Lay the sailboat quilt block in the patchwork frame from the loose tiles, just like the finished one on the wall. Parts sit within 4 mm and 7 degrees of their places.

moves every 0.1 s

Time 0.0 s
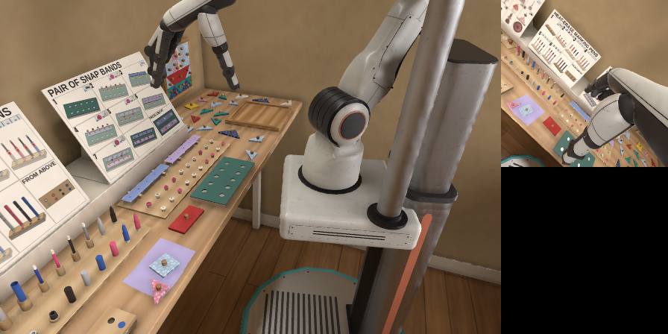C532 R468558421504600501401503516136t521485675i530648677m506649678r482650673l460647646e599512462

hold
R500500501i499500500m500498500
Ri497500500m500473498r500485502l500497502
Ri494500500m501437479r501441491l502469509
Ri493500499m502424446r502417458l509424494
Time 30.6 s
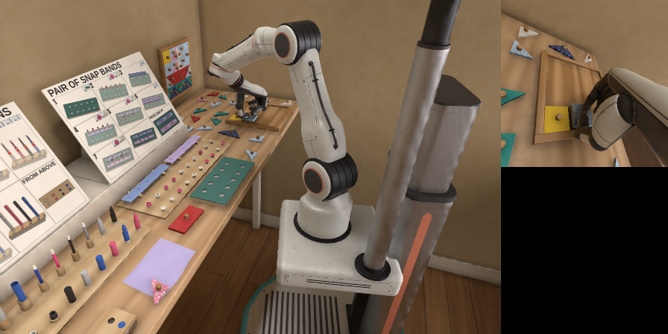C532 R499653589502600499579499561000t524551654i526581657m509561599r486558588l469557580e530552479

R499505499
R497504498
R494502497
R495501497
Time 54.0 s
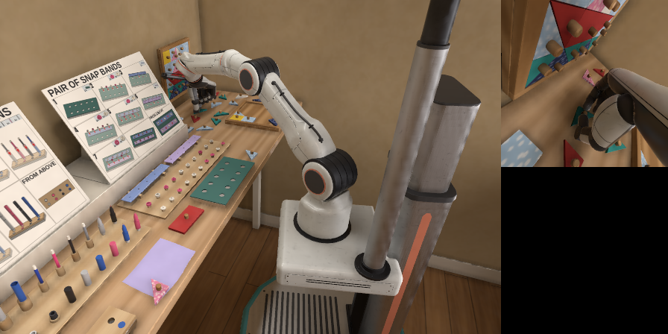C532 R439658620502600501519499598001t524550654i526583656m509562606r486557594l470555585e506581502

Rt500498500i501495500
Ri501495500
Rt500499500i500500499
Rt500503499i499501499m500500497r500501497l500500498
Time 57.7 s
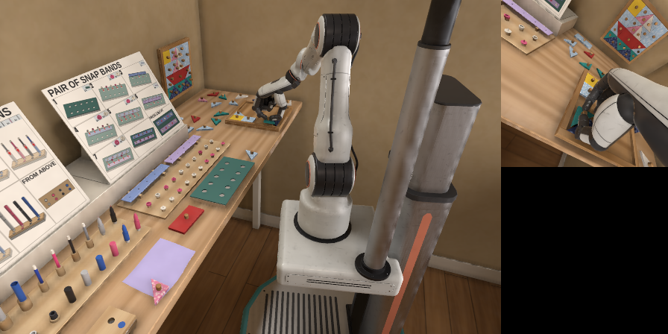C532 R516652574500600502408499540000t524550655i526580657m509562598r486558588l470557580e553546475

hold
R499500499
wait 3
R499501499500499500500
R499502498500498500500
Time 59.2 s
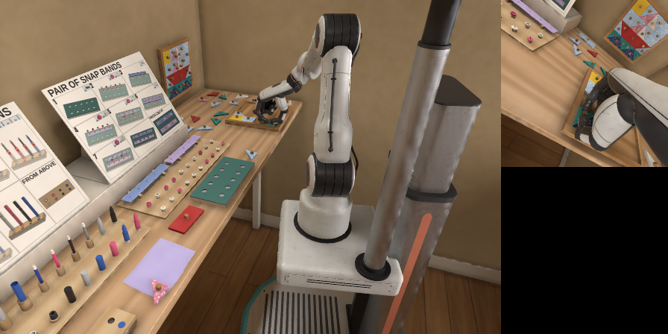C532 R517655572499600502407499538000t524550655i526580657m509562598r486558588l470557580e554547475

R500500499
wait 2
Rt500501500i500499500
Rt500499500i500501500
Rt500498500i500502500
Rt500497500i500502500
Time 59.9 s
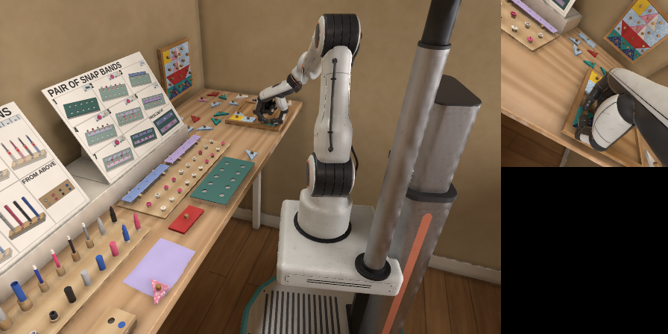C532 R517655572499600501407499538001t524549654i526582657m509562598r486558588l470557580e554547475

Rt500497500i499503500
hold
Rt500498500
R500499499i500501500
R500494499i500501500
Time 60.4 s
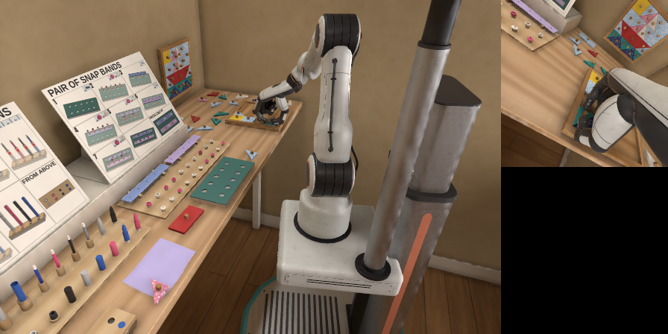C532 R517655572500600502407499538005t524547654i525584656m509562598r486558588l470557580e554547475

R498488500i500502500m500500501r500500501l500500501
R492482500t501501500i500501500m500500503r500500503l500500502
R484480499500501500500l500500502
R470485498500503500500t500502500m500500503r500500503l501499503
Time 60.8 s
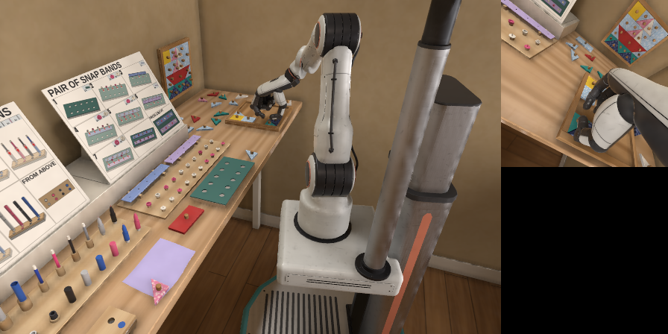C532 R513649573499600502408499539006t525547654i525586657m509562601r486558590l469556581e553546472

R458492497500504500500m499500503r500500503l501500502
R448496497500504500500m499500503l501500502
R441497497501505501500m500500503r500500502l501500501
R436498498501506501500m500500502
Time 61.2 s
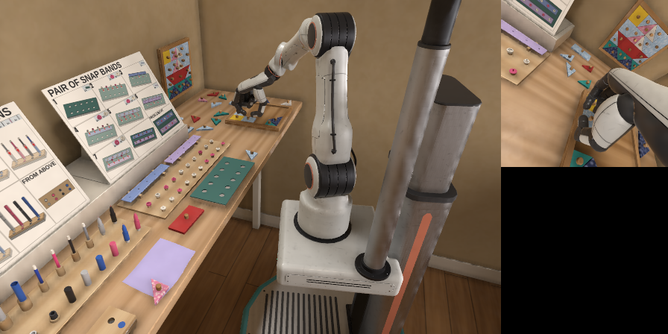C532 R492646572500600501410500545004t524548654i525586657m509562604r486558593l470556584e548545471

R434499498501506501500
R434499498502506501500
R435500496502506501500
R435500495501506501500
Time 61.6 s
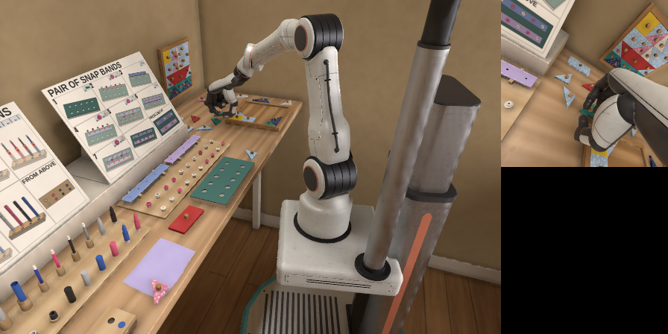C532 R464646572501600501415500553004t524548654i525586657m509561605r486557594l470556584e540547473

R437501494501505501500
R445501495502504502500
R455502497502504502500
R470505498501503502500
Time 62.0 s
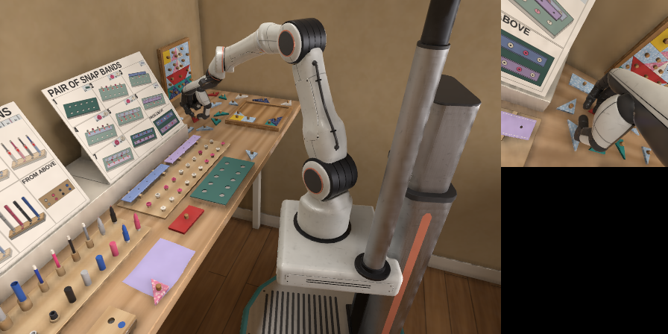C532 R440647571501600501419500558004t524548654i525586657m509561605r486557594l470556584e531550477

R482507499501502501500
R492505500
hold
R501499499
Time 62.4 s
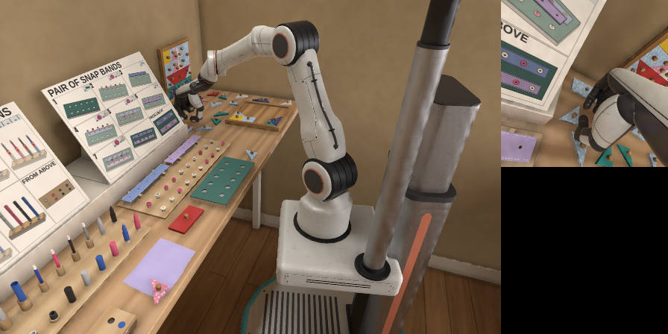C532 R435650571501600502420500560004t524548654i525586657m509561605r486557594l470556584e528552478

hold
hold
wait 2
R501498500
hold
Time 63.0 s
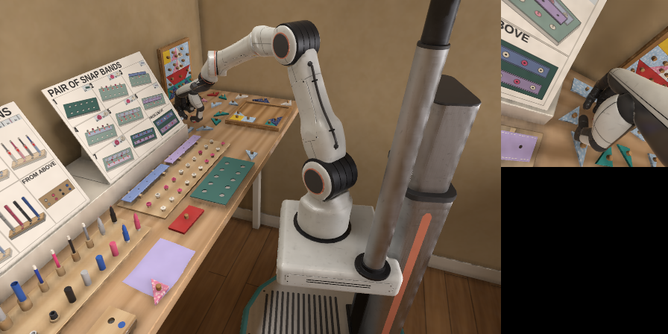C532 R435650571500600502420499560004t524548654i525586657m509561605r486557594l470556584e529551478

hold
hold
R500506497
R499513496
R498517496
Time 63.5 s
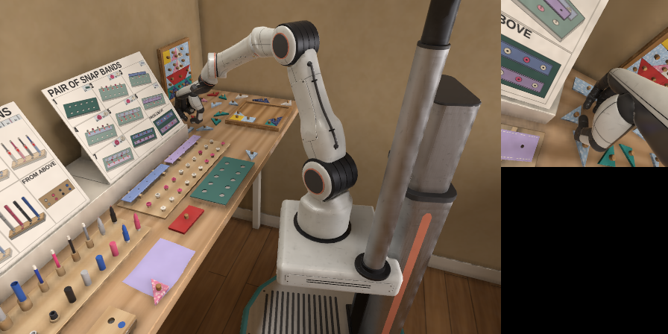C532 R435653570500600502420499560004t524548654i525586657m509561605r486557594l470556584e528552478

R498516497
R499513498
R500508499
R500503499
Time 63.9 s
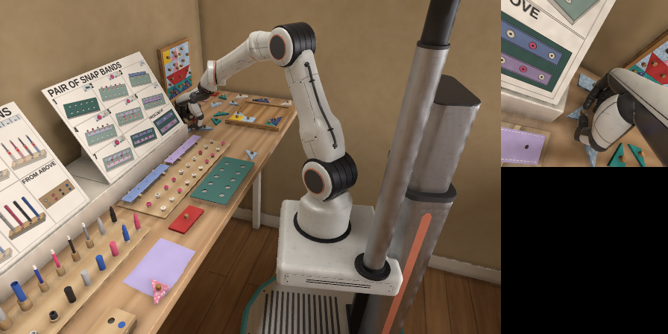C532 R434658570500600502420499560004t524548654i526586656m509561605r486557594l470556584e527553480

hold
hold
Rt500504500i500496500
hold
Rt500504500i500496500
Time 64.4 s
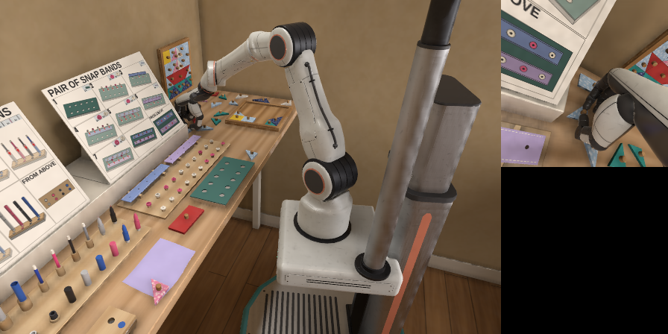C532 R434658570500600502420499560000t524551654i526583656m509561605r486557594l470556584e527553480

Rt500503501i500496501
Rt500498501i500499501
Rt501499499i500499499m500500499r500500499l500500499
Rt501500499m500500496r500500497l500500497
R501498499t500502499i500498499r500500496
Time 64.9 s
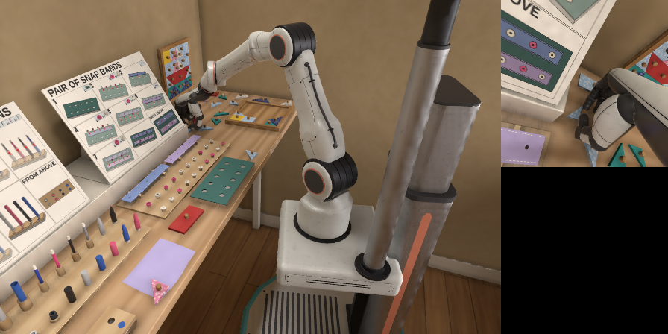C532 R434658570500600502420499560000t524551654i526581656m509562603r486557591l470556582e527553480

R501491499t500502500i500498500m500500496r500500496l501501497
R502482499500501500500
R505474499500503500500
R512474500500507500500m500500498r500501499l500500499
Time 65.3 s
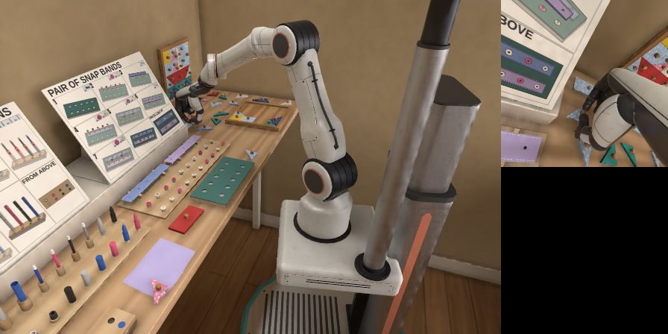C532 R435650570500600502422499563000t524551654i526581656m509562600r486557589l470557580e528551477

R522477502499512500500
R532483503498518500500
R540490503498523499500
R545496503498525499500
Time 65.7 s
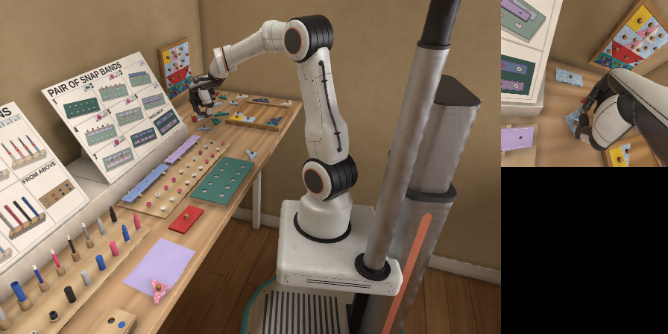C532 R449645572499600499443500582000t524551654i526581656m509562598r486558588l469557579e535547470

R547498503498527499500
R548499503498527498500
R550500503498529498500
R551500503498530498500
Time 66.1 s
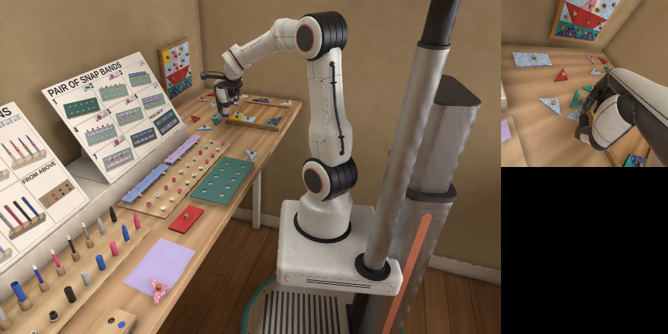C532 R467644575498600496477503597000t524551654i526581656m509562598r486558588l469557579e541544463

R552499504498531499500
R552498505498531499500
R554500505498532499500
R553500505498531499500
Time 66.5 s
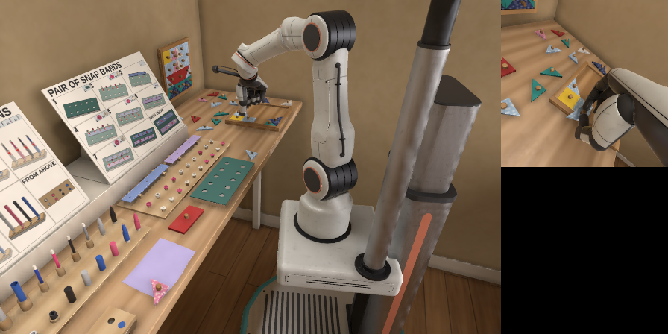C532 R494644579493600495529507595000t524551654i526581656m509562598r486558588l469557579e545543459

R547501505498527499500
R540503504498523499500
R528508503499516499500
R517513502499510498500
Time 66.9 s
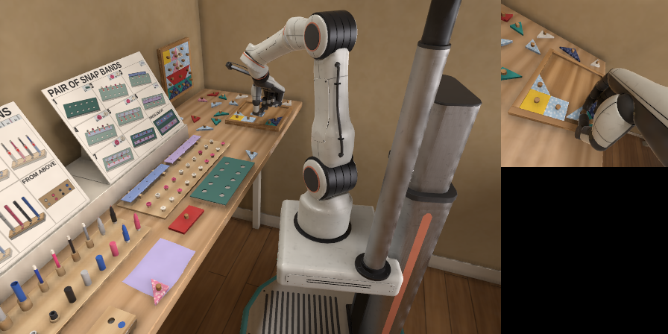C532 R510646582490599495556509583000t524551654i526581656m509562598r486558588l469557579e546543460

R509515501499506498500
R503513500500502499500
R501507498
R500502498
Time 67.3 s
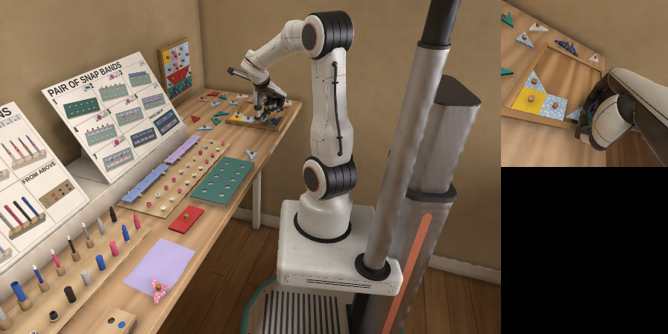C532 R511651582491599495558509581000t524551654i526581656m509562598r486558588l469557579e545544463

hold
hold
R500500500
R501502500500501500500
R501504499
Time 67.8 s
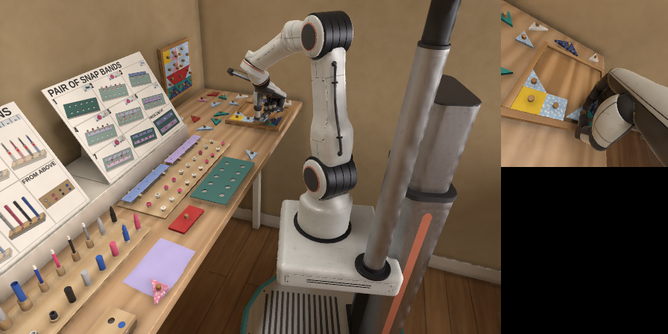C532 R511652582491600495559509580000t524551654i526581656m509562598r486558588l469557579e544544463

R501506498
R502504496500500499500
R502502494501500499500
R501501495502500496500
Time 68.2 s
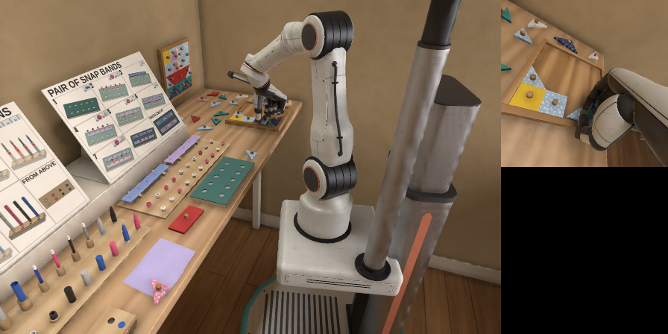C532 R512654580493600496559507580000t524551654i526581656m509562598r486558588l469557579e544544463

R499502497503500494500
R498503498503500493500
R498503498502500494500
hold
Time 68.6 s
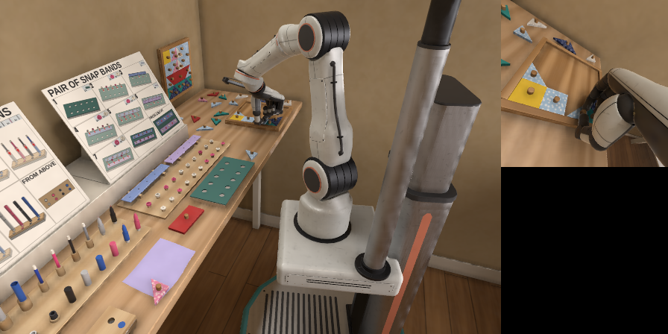C532 R512655580502600500559499580000t524551654i526581656m509562598r486558588l469557579e543544464

R500501499501500499500
Rr500500499
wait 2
Rt500501500i500499500r500500501
Rt500499500i500501500
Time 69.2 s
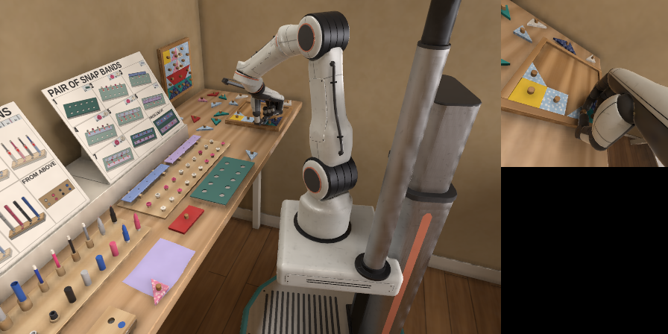C532 R512655580502600500559498580000t524551654i526581657m509562598r486558588l469557579e542544464

Rt500498500i500502500
Rt500497500i500502500
Ri499502500
hold
Rt500499500i500501500
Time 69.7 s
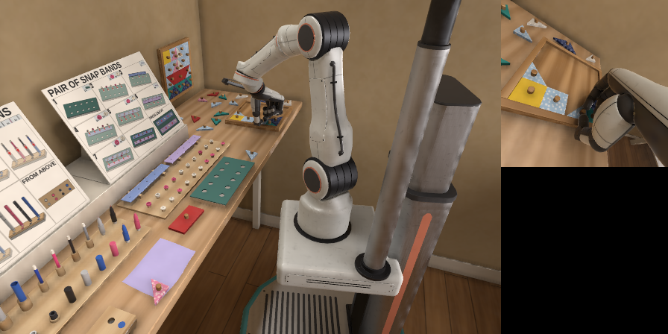C532 R512655580502600500559498580003t524549654i525584657m509562598r486558588l469557579e542544464

R500498499
R500493500
R500487500i500501500m500500503r500500502l500499502
R500478501500503500500r500500503l500500502
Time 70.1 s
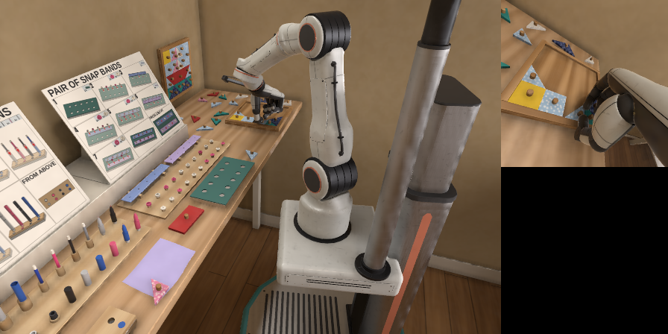C532 R512651580502600500560498580004t524548654i526585657m509561600r486558589l469556581e543544463

R499472503500507500500m500500503l501499503
R498471507500513500500m500500503r500500503l501500502
R497475510499519500500m500500503l500500502
R496484514499525500500m500500503r500499502l500500502
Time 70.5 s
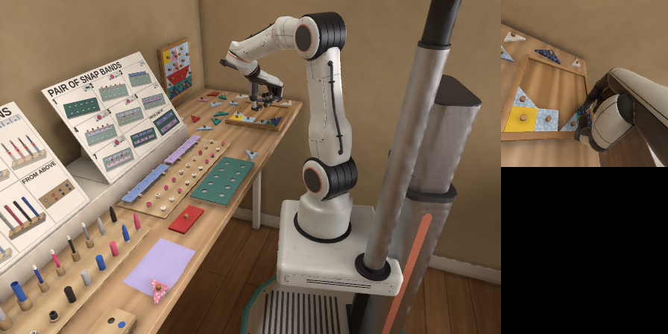C532 R512640584501600500577499564004t524548654i526586657m509561603r486558593l469556583e541545466

R495493516499528499500m500501502
R496499515499526499500
R497501513500522500500
R498500509500516500500
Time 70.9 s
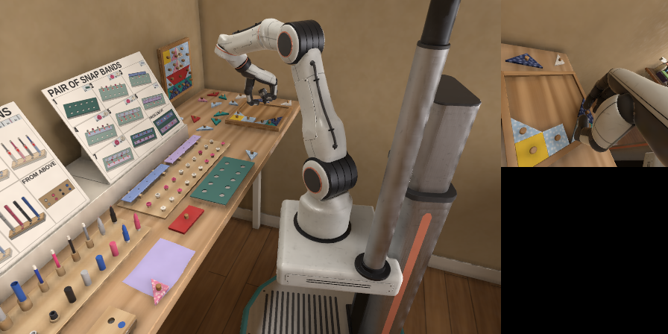C532 R512639590501600499595499532004t524548654i526586657m509562605r486557594l470556584e532552480

R498500505500510499500
hold
hold
hold
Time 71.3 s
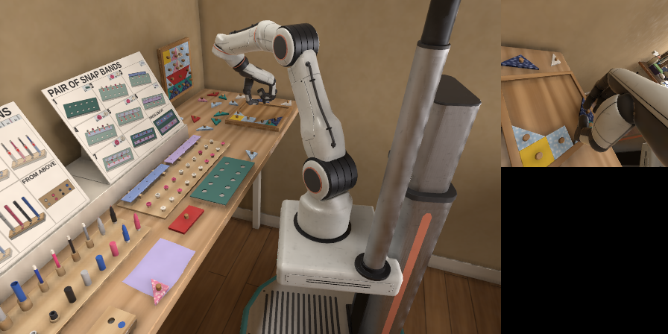C532 R512639591502600499596498527004t524548654i526586657m509562605r486557594l470556584e529554484

B500499500
B499492500
B499479500
B498464500
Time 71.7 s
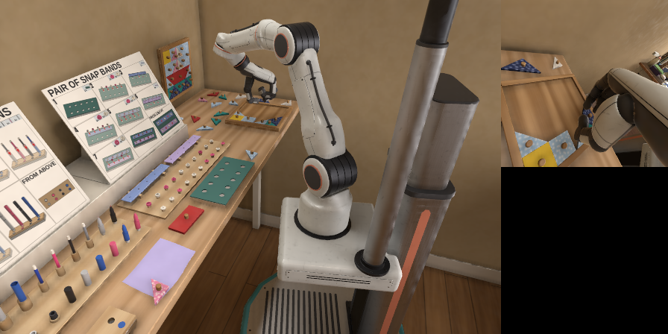C532 R513638597502600500596498527004t524548654i526586657m509562605r486557594l470556584e530554488

B497452500
B496445500
B496442500
B496443500
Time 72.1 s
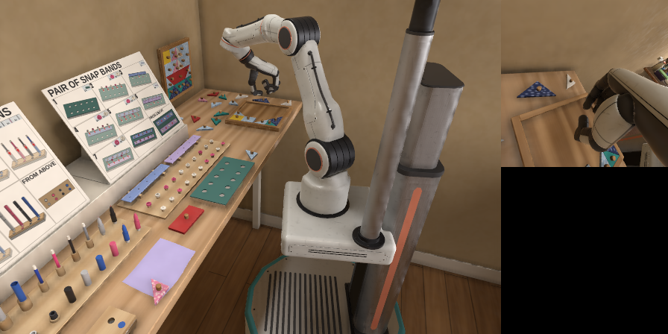C532 R518639621502600499596498527004t524548654i526586657m509562605r486557594l470556584e535554511

B496447500
B497456500
B498468500
B499482500
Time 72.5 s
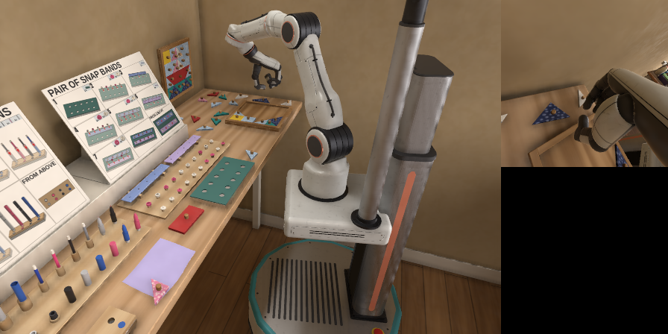C532 R521639638502600499596498527004t524548654i526586657m509562605r486557594l470556584e539554530

hold
hold
hold
hold
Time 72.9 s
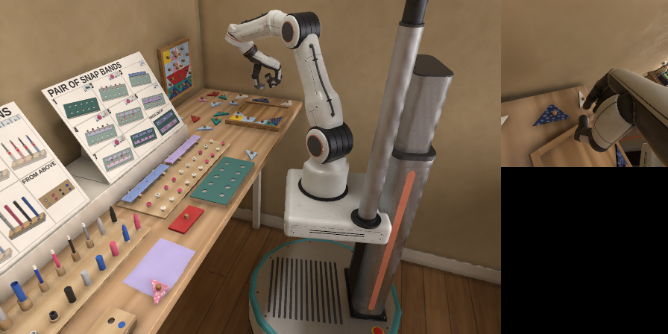C532 R521639638502600499596498527004t524548654i526586657m509562605r486557594l470556584e539554531

hold
hold
hold
R499504502
R498510507
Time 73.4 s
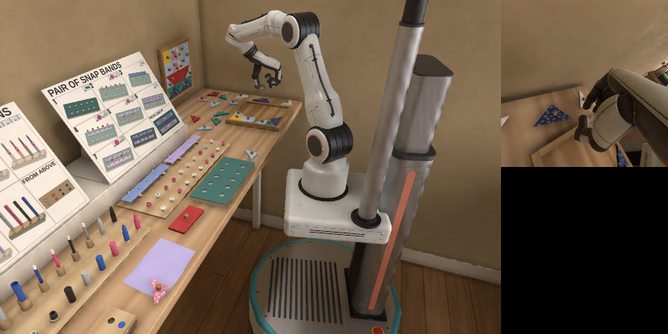C532 R521640639502600499596498527004t524548654i526586657m509562605r486557594l470556584e539555532

R495516515500501500500
R493518520
R495517518
R497511511
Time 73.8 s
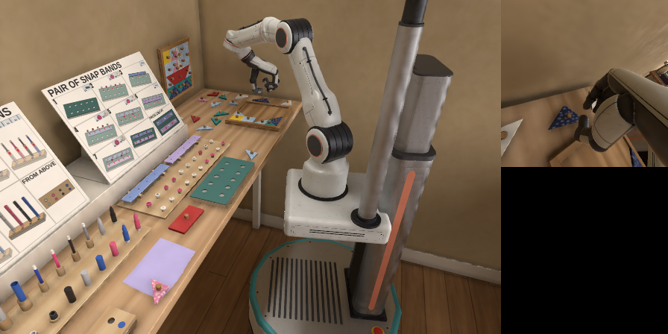C532 R519647646502600498597498526004t524548654i526586657m509562605r486557594l470556584e535561540

R499505504501500501500
R500501500
hold
hold
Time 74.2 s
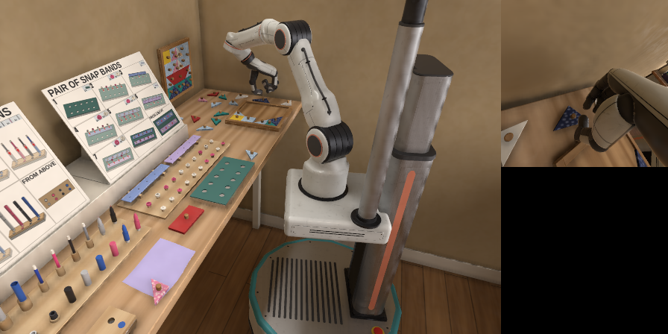C532 R518649648502600499597499526004t524548654i526586657m509562605r486557594l470556584e534562541

R500507502
R499514505
R499518505
R500515504
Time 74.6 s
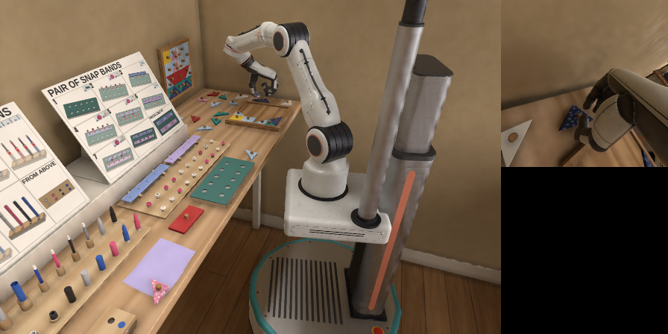C532 R518654649502600499597499526004t524548654i526586657m509562605r486557594l470556584e533564543

R501512501
R501507500
R500503499
hold
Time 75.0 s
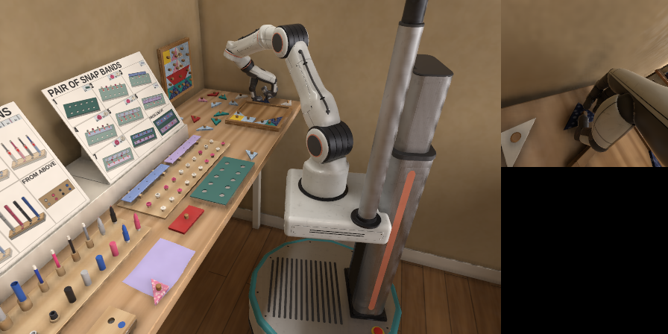C532 R518658650502600499597499526004t524548654i526586657m509562605r486557594l470556584e533565544

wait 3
Rt500502500i500497500
Rt500505500i500495500
hold
Rt500499500i500495500
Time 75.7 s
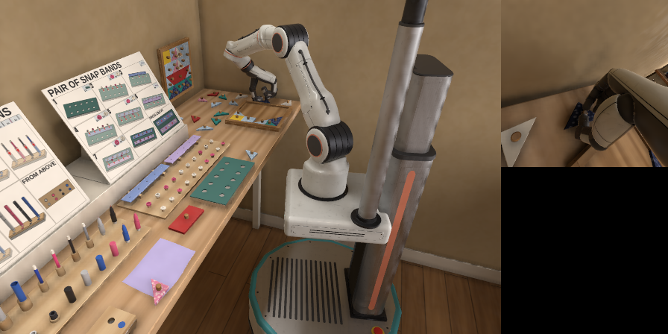C532 R518658650502600499597499526000t524551654i526582657m509562605r486557594l470556584e533565544

Rt500499500i500499500
R501500499t500501499i500499499m500500498r500500498l501500498
Rt501502499m500500496r500501496l501500497
R501499499t501503500i500499500m500500496l501500496
R500493499m500500496r499501497l500501497
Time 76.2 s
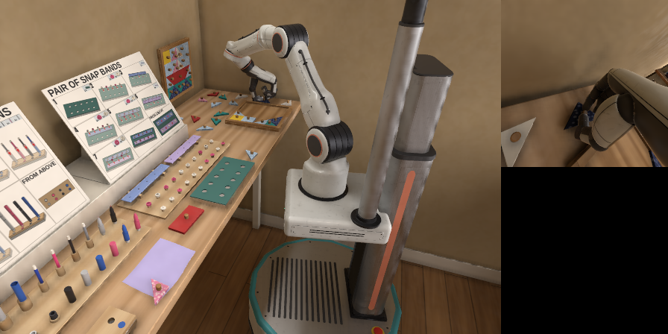C532 R518658650502600499597499526000t524551654i526581657m509562601r486558590l470556581e533565544

R500486498t500502500r499501498
R501478497500499500500i500498499
R502473496500496500500
R504473491500489500500
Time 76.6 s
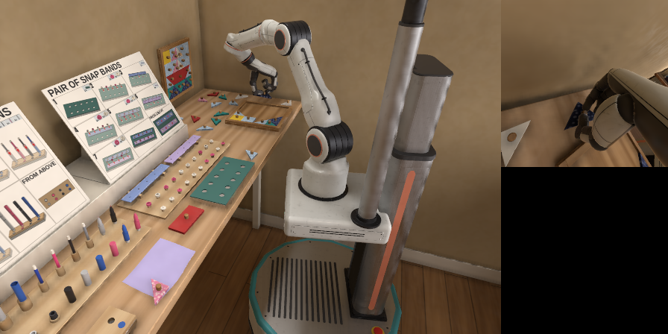C532 R518650649502600499596499528000t524551655i526581657m509562599r486558588l470557580e534562541

R507477486500482500500
R511485480500475500500
R513493476500469500500
R514497473501466500500
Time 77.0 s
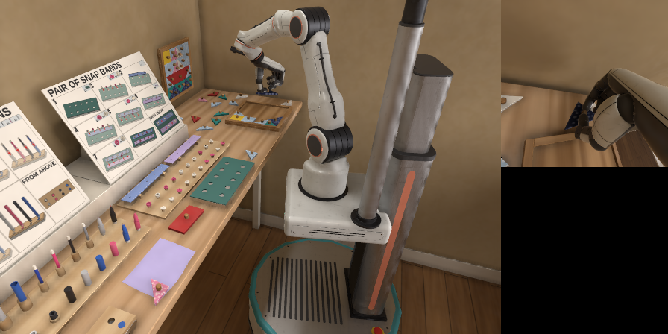C532 R521644640502600499575499566000t524551655i526581657m509562599r486558588l470557580e544550525

R513498471501465500500
R512498470500464501500
R512498472500465501500
R511499476500469501500
